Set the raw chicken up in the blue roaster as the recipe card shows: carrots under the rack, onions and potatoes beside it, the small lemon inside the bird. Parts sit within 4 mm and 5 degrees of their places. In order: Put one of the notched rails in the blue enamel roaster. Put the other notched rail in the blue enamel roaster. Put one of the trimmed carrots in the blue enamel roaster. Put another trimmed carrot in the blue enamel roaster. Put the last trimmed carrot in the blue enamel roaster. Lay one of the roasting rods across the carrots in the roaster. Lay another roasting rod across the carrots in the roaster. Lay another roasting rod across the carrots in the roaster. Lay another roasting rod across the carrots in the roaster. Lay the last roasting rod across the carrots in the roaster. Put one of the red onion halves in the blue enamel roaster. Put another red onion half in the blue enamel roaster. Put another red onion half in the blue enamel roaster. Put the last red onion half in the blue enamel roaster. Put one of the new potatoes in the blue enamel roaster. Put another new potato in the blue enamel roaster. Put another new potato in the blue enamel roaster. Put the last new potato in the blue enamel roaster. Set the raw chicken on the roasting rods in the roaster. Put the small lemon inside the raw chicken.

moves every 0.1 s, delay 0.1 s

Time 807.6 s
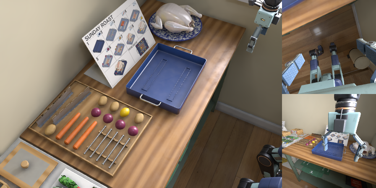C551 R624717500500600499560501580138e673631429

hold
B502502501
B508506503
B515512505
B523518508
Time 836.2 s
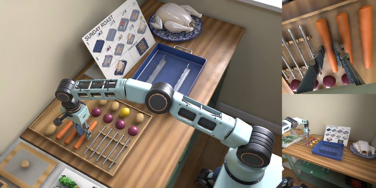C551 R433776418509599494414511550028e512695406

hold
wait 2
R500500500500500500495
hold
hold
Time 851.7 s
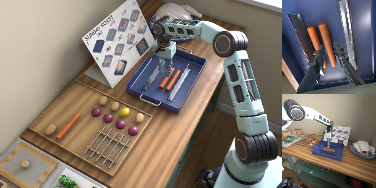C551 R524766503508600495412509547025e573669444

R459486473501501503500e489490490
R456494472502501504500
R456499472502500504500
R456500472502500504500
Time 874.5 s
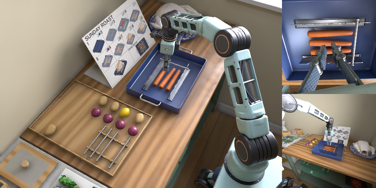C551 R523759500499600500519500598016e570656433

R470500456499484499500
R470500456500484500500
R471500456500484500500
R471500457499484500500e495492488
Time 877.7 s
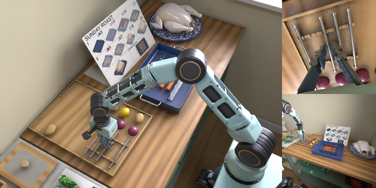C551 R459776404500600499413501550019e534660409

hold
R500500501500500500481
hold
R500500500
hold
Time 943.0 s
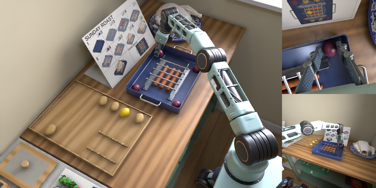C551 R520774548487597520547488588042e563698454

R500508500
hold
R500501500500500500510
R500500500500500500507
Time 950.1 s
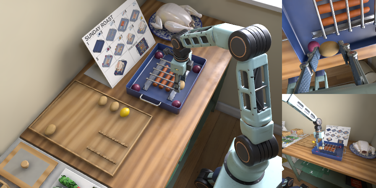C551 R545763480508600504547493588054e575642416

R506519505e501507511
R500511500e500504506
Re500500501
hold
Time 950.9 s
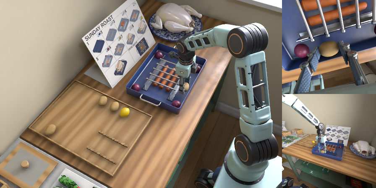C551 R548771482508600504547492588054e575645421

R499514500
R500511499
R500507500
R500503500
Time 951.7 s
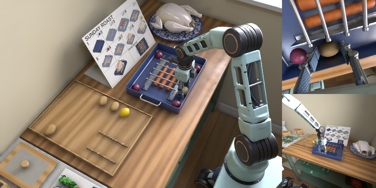C551 R548777482508600504547492588062e574647423

hold
hold
R500488500
R498476499
R486468495
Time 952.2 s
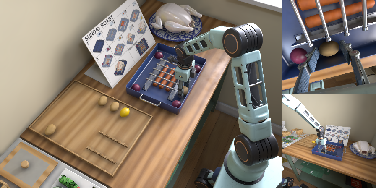C551 R548775482508600504547493588061e574646422

R473468492
R461476489
R455487486500500500503
R452495485
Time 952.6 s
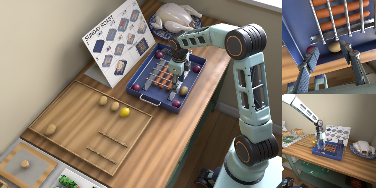C551 R535762478508600504547492588061e570643415

R451498485
R452500486
R451500485
R452500486
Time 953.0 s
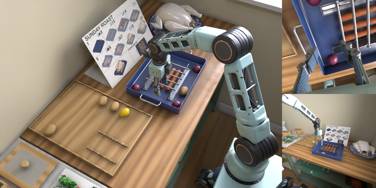C551 R513761472509600504547492588064e560647416

R452500485
R452501485500500500503
R451500486
R451500486
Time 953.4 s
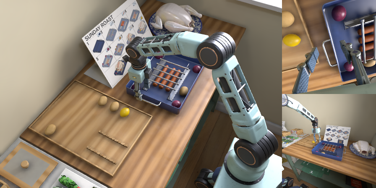C551 R492761465509599504547492588067e548654416

R452501486
R453502485
R456502486
R466502490
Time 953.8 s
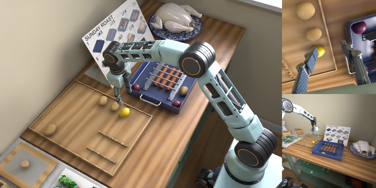C551 R473761460509599504547492588067e538661415

R478503494
R490502498
hold
R501500500
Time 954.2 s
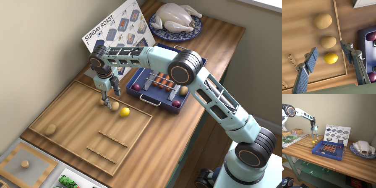C551 R463762456509599504547492588067e531668415

hold
R500502500
R500509501500499500500
R501518501
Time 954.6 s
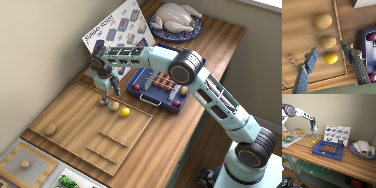C551 R463763456509600504547492588067e531668415

R501524501500499500500
R501526501
R501520501e499508507
R500512500e500505506
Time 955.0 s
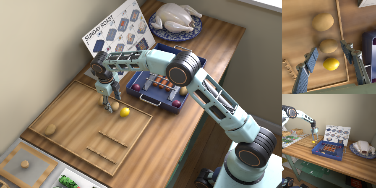C551 R463773457509599504546492588067e530672417

R500504500e500502502
hold
R500500500
R500500500500500500483
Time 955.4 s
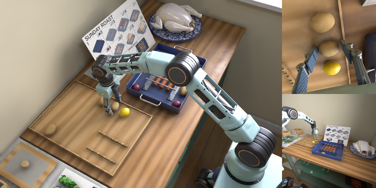C551 R463775457509600504546492588067e530672418

hold
hold
hold
hold
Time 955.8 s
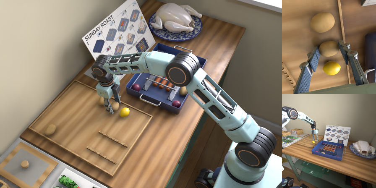C551 R463775457509600504546492588054e530672418

R500500500500500500494
hold
hold
R500492500
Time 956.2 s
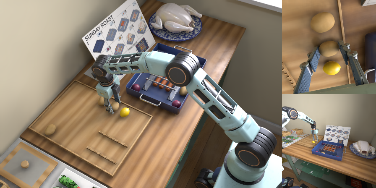C551 R463775457509600504546492588054e530672418

R501483501
R507471504
R516464508
R530469513
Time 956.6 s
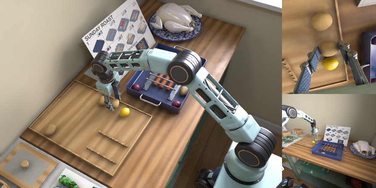C551 R464768458509600505546492588054e532669417

R541480519
R546490522
R547496522
R547499523
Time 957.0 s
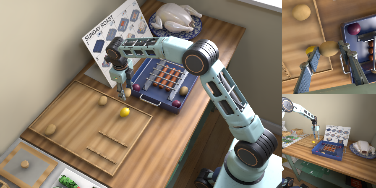C551 R483758466508600504546492588054e547656418

R548499523
R547499522
R547500522
R547500523
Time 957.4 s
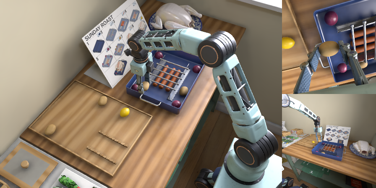C551 R504758476508600504546492588054e558650419

R548500523
R548500523
R547500522500501500500
R547499523
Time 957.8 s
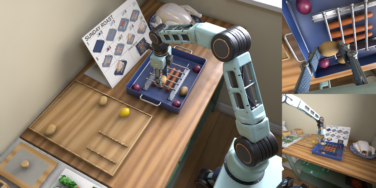C551 R525758486508600504546492588054e568647421

R547500523
R547502522500500499500
R546506522
R543514521
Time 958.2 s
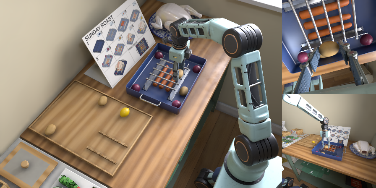C551 R544759495508600504547493588054e574647423

R537521518
R521523510
R507520503
R500511500
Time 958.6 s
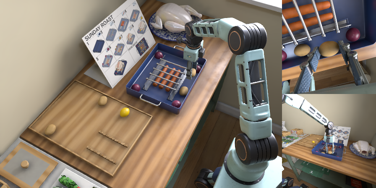C551 R559768502508600504547493588054e579651430

hold
R500500500
hold
R500501500
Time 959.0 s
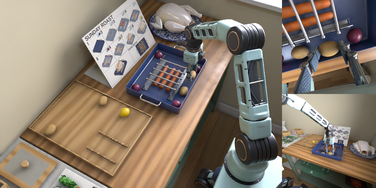C551 R559770502509600504547492588054e579652430

R500506500
R499512501
R499515501
R500514500
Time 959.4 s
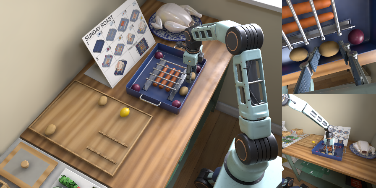C551 R559774503509600504547492588054e578654432

R500511500
R500507500e504503504
Re504501503
R500501500500500501510
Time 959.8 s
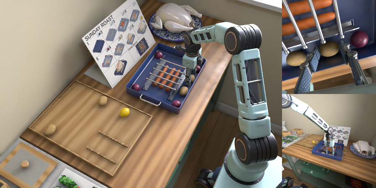C551 R559777503509600504547492588054e578655434

R500500500500500501507
hold
hold
hold
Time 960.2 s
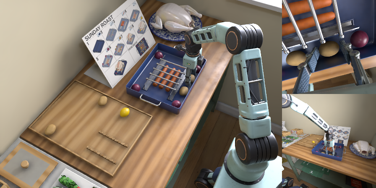C551 R559777503508600504547493588061e579655434

hold
R500487500
R497474499
R485466494
R471467489
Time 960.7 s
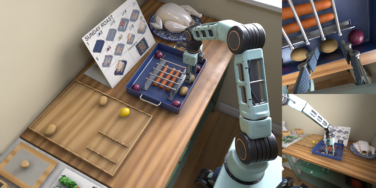C551 R558770502508600504547492588061e580652432

R460475486501500500500
R454486484502500500500
R450495483
R450498483501500500503
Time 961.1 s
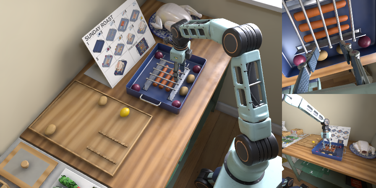C551 R537760495508599506547491588061e571648424

R450500482501500500500
R450500482501500500500
R449500482501500500500
R450500483502500500500
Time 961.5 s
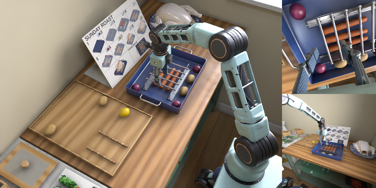C551 R517760488509599508547489588064e563650423

R450500483
R449501482501500501500
R450501482501500501500
R451500483501500501503
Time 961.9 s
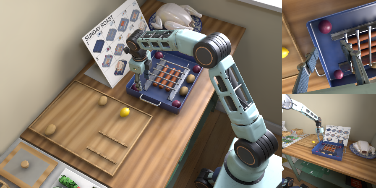C551 R492760479509599510547487587064e549656420

R451500483501500500500
R449500483501500500500
R449500482502500501500
R451500483502500501500
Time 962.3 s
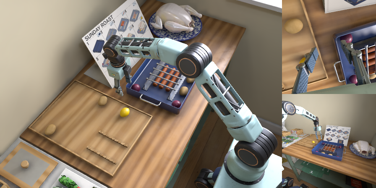C551 R473760473509599511547486587067e539664419

R451501483
R453503484501500500500
R464503488
R477503493501500501500
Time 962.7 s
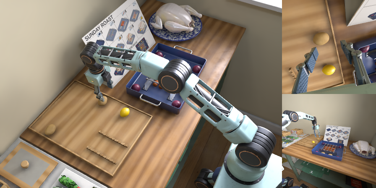C551 R451761464510599513547484587067e522683415

R490502498
R497501499
hold
hold
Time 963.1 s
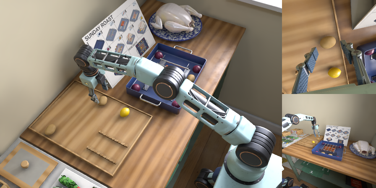C551 R448762464509599514547484587067e520686414

R500501502498499501500
R501504503496498503500
R502514504495499503500
R501522502495499502500
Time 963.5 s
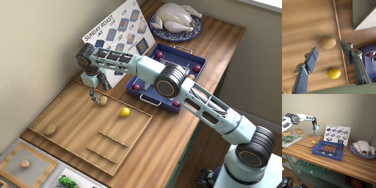C551 R448763465506599510546488588067e521685416

R500526502
R500524502
R501517500
R501510500
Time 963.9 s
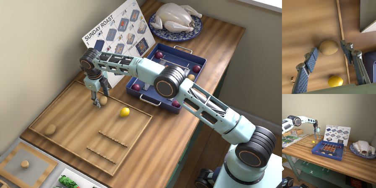C551 R449774465505600506546492588067e521689419

R500503501500500501500
hold
hold
hold
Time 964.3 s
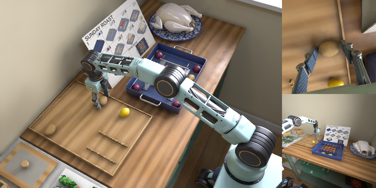C551 R449775465504600506546493588067e522689419

R500500500500500500483
hold
hold
hold
hold
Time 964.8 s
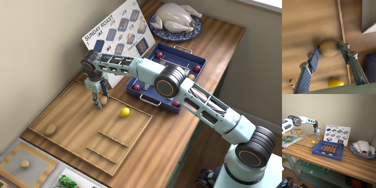C551 R449775465504600506546493588054e522689419

hold
R500500500500500500495
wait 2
R500493500
R501485501
R505473504
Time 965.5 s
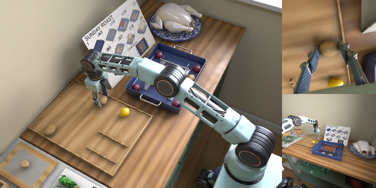C551 R449772466504600506546492588054e522688419

R511466509
R522469519
R531479526
R536488531
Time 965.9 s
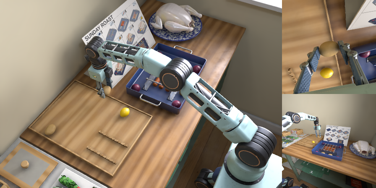C551 R456761472504600507546492589054e526682420

R537493532
R537498533e523489516
R538500533501501499500e523491516
R538500533e522493514
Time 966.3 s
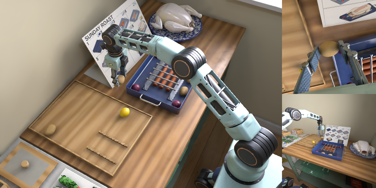C551 R472758486504600506546493588054e536674426

R538500532
R538502532
R536506532
R532514529
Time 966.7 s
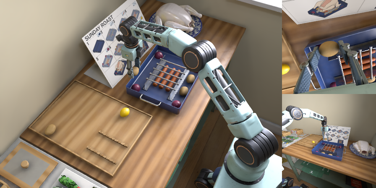C551 R489759500504600507547492588054e545672433

R528523524
R516523514
R505518505
R500510500
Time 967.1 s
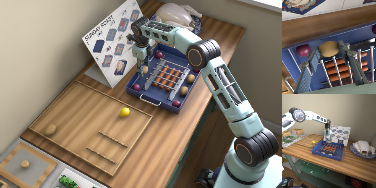C551 R499769509504600507547492588054e550676439

hold
hold
hold
hold
R500506500
